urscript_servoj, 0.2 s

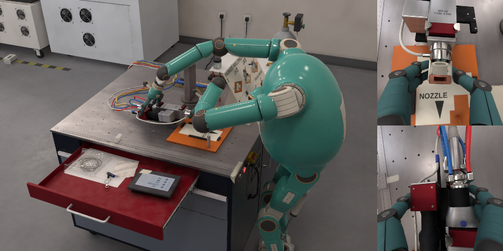R joints 108 22 -126 42 121 -43 146, 721 -102 879, 42 1 -91, -28 -95 -14, 102, tips 0 -59 146, 12 61 147, -12 58 147. L joints 80 25 -70 107 -140 89 -10, 464 -68 891, 51 -14 -85, -27 -96 0, 31, tips 0 24 145, 12 -24 146, -12 -23 146. Torso joints 468. Base. Camera 29 1723 2002, 21 -82 -54, -97 -23 -3
servoj([1.8927, 0.3876, -2.2000, 0.7336, 2.1198, -0.7460, 2.5436]) # right
rq_move(49) # right
set_thumb([0.000, -0.059, 0.146]) # right
set_index([0.012, 0.061, 0.147]) # right
set_middle([-0.012, 0.058, 0.147]) # right
servoj([1.4033, 0.4280, -1.2202, 1.8757, -2.4422, 1.5601, -0.1794]) # left
rq_move(193) # left
set_thumb([0.000, 0.024, 0.145]) # left
set_index([0.012, -0.024, 0.146]) # left
set_middle([-0.012, -0.023, 0.146]) # left
set_torso([0.468])
set_base([0.000, 0.000, 0.0000])

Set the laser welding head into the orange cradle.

servoj([1.9304, 0.4132, -2.1984, 0.7835, 2.1078, -0.7548, 2.5591]) # right
rq_move(79) # right
set_thumb([0.000, -0.033, 0.146]) # right
set_index([0.012, 0.036, 0.148]) # right
set_middle([-0.012, 0.037, 0.147]) # right
servoj([1.4102, 0.4312, -1.2121, 1.8895, -2.4272, 1.5757, -0.1761]) # left
rq_move(224) # left
set_thumb([0.000, 0.002, 0.135]) # left
set_index([0.012, -0.005, 0.139]) # left
set_middle([-0.012, -0.005, 0.140]) # left
set_torso([0.469])
set_base([0.000, 0.000, 0.0002])
